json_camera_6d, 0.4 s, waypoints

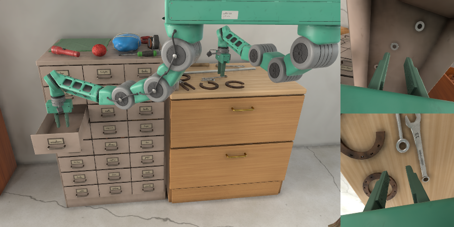R 307 -234 1720, -1 89 45, -19 -44 87, 38. L -530 65 1407, -1 89 45, -99 5 -12, 33. Base. Camera 1416, 1 -89 -45
{"right": {"position": [0.307, -0.234, 1.720], "rotation": [-0.981, 0.080, -0.176, -0.193, -0.444, 0.875], "gripper": 0.038}, "left": {"position": [-0.530, 0.065, 1.407], "rotation": [0.127, 0.452, -0.883, -0.992, 0.048, -0.118], "gripper": 0.033}, "base": [0.000, 0.000, 0.000]}

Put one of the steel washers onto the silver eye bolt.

{"right": {"position": [0.259, -0.221, 1.742], "rotation": [-0.975, 0.088, -0.205, -0.222, -0.443, 0.869], "gripper": 0.035}, "left": {"position": [-0.530, 0.066, 1.407], "rotation": [0.127, 0.452, -0.883, -0.992, 0.048, -0.118], "gripper": 0.033}, "base": [0.000, 0.000, 0.000]}
